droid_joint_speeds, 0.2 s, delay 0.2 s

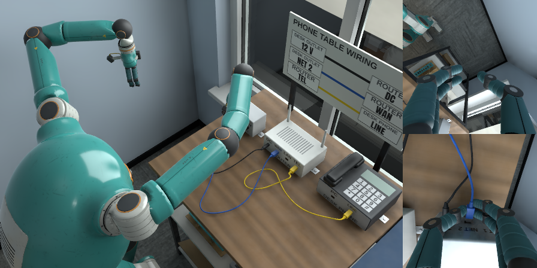R joints 119 26 -75 43 98 -95 -59, 624 -15 53, -13 6 -99, -20 98 8, 7, tips 0 -12 145, 12 12 147, -12 12 147. L joints 137 103 -100 115 -72 88 94, 438 364 134, 0 -1 -100, 56 83 -1, 28, tips 0 23 146, 12 -22 147, -12 -22 146. Torso joints 364. Base. Camera -48 -783 1175, 37 54 -76, 78 -62 -7

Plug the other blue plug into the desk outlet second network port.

[0.01, -0.05, 0.00, -0.11, -0.01, -0.01, -0.05, 1.00, 0.000, 0.000, 0.000, 0.000, 0.000, 0.000, 0.000, 0.000, 0.000, 0.00, 0.00, 0.00, 0.00, 0.00, 0.00, 0.00, 0.78, 0.000, 0.000, 0.000, 0.000, 0.000, 0.000, 0.000, 0.000, 0.000, 0.000, 0.000, 0.000, 0.00]
